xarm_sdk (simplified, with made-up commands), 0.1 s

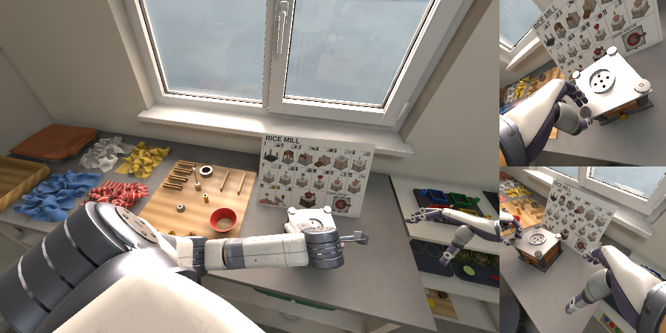R 633 -101 223, -35 26 -90, 61 79 0, 96, tips 15 -12 123, 21 106 124, 4 106 125, -13 107 122, -28 104 102. L 446 151 133, 1 -1 -100, -63 -77 0, 30, tips 15 -25 124, 23 -69 125, 7 -69 125, -10 -40 66, -21 -39 60. Base. Camera 112 57 753, 53 49 -69, 68 -74 0
right.set_servo_cartesian([633.1, -100.8, 222.7, -179.8, -25.7, 142.2])
right.set_gripper_position(850)
right.move_thumb(15.0, -12.1, 123.1)
right.move_index(21.1, 105.7, 124.2)
right.move_middle(4.0, 106.4, 125.3)
right.move_ring(-12.5, 106.7, 121.6)
right.move_little(-28.1, 104.4, 102.2)
left.set_servo_cartesian([445.7, 151.4, 133.3, 179.9, -1.1, -39.4])
left.set_gripper_position(261)
left.move_thumb(15.3, -24.8, 124.2)
left.move_index(23.4, -69.2, 125.2)
left.move_middle(6.7, -69.4, 125.3)
left.move_ring(-9.7, -40.1, 66.0)
left.move_little(-21.3, -38.8, 59.7)
base.move(0.0, 0.0, 0.0)

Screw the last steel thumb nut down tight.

right.set_servo_cartesian([632.1, -101.8, 223.1, -179.9, -25.7, 142.3])
right.move_thumb(14.9, -12.0, 123.1)
right.move_index(21.1, 105.6, 124.3)
right.move_ring(-12.6, 106.7, 121.6)
right.move_little(-28.2, 104.3, 102.2)
left.set_servo_cartesian([441.9, 151.9, 131.4, 180.2, -0.2, -35.5])
left.set_gripper_position(259)
left.move_thumb(15.1, -25.0, 124.2)
left.move_middle(6.7, -69.3, 125.3)
left.move_ring(-9.8, -40.0, 66.0)
left.move_little(-20.7, -39.0, 59.1)
base.move(0.1, 0.0, 0.0)
